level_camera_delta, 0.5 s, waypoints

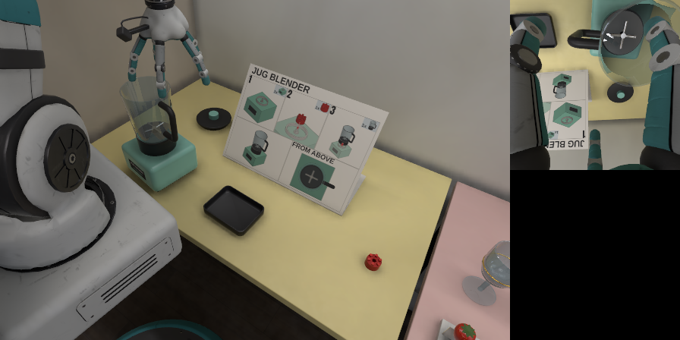R -185 382 712, 1 100 0, 5 0 100, 158, tips 0 -90 147, 85 -28 147, 53 73 147, -53 73 147, -85 -28 147. Base. Camera 718, 2 70 71, 100 -3 0

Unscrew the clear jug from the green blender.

R432498518500589501500i500500500l500500500 B500500500
